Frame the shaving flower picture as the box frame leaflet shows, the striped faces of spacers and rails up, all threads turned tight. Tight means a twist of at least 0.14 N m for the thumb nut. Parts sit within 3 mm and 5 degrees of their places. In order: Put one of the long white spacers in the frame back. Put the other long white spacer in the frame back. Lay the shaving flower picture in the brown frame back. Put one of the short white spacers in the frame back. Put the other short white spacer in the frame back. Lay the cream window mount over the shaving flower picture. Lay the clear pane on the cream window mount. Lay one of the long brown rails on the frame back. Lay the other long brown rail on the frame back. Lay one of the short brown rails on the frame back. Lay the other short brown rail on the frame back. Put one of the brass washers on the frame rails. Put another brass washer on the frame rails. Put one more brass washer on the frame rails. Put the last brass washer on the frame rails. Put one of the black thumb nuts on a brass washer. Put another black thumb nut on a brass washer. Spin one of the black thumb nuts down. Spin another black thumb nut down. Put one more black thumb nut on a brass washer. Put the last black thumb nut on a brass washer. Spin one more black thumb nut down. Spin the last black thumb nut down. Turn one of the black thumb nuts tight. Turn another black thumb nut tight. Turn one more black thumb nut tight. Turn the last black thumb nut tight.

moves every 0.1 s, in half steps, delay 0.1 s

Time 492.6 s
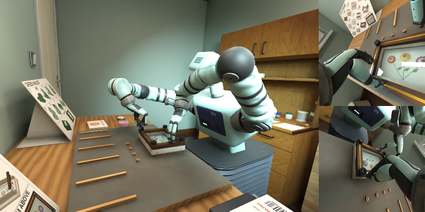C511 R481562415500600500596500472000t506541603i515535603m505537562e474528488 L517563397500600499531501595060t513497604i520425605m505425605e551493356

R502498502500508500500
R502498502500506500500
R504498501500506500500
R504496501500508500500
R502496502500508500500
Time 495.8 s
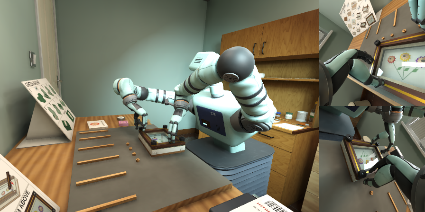C511 R481562415500600500581500441016t512519605i513559606m505537562e473532497 L517563397500600499531501595060t513497604i520425605m505425605e551493356

Ri500503499
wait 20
R502496500
hold
hold
R504496499500486500500
R504496499500472500500
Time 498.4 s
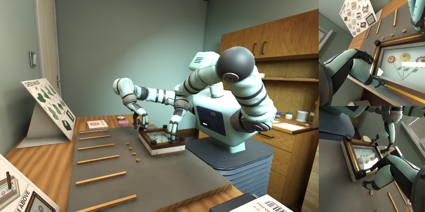C511 R481562415500600500582500442024t512514604i513564605m505537562e473531495 L517563397500600499531501595060t513497604i520425605m505425605e551493356

R502498500500468500500
R502498502500468500500
R504496501500468500500 Lt499500500
R504496499500468502500
R502498500500468502500
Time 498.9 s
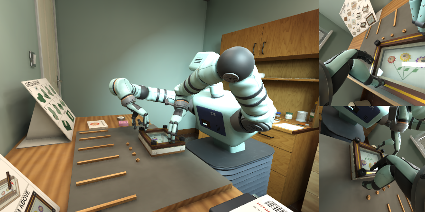C511 R481562415501600500594499467024t512514604i513564605m505537562e474529490 L517563397500600499531501595060t513497604i520425605m505425605e551493356

R502498502500468500500
R502496502500468500500
R502496502500470502500
R504498499500470502500
R504498499500470500500
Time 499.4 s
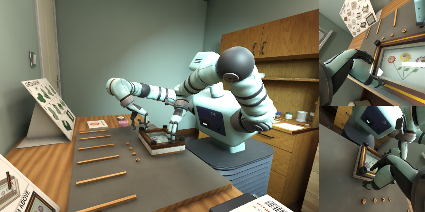C511 R481562415500600500600500500024t512514604i513564605m505537562e477524480 L517563397500600499531501595060t512497604i520425605m505425605e551493356

R502498502500482500500
hold
Lt500499500
hold
hold
Rt500497501i501504501m500500504
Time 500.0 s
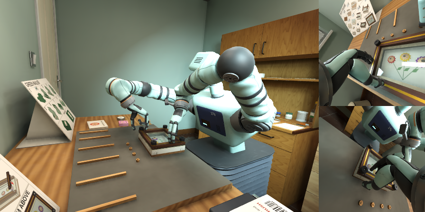C511 R481562415500600500599500511024t512514604i513564605m505537562e478523479 L517563397500600499531501595060t512497604i520425605m505425605e551493356

Rt500490501i502512501m499504519
Rt500482500i504519500m499524537
Rt501479499i505518499m500544538
Rt501483498i505513498m501545524
Ri504507498m501533507
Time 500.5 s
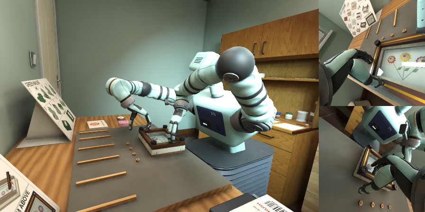C511 R481562415500600500599500511067t512495605i517584606m504564603e478523479 L517563397500600499531501595060t512497604i520425605m505425605e551493356

Rt500497499m501517500
hold
R504496501500498500500t500502501i500495501m500496500
R504496501500490500500t500508501i500488501m500488500 L502488502500502500500
R502494502500480500500t500513501i500485501m500487500 L502480502502506500500
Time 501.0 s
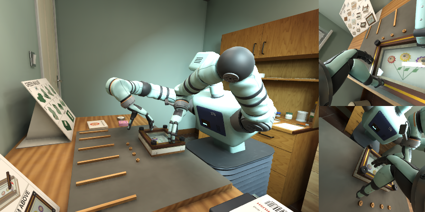C511 R481562415500600500599500512081t513490604i520586605m505586605e478523478 L517563397500600499531501595060t512497604i520425605m505425605e551493356

R503492504500466500500i500487500m500488500 L501480504502510500500
R505492505500454502500t500509500i500488500m500488500 L499484506502512500500
R505492507500444502500t500505499i500488500m500488500 L501490504500508500500
R503492508500440500500t500503498i500495500m500493500
R503494506500438500500t500507499i500495500m500495500
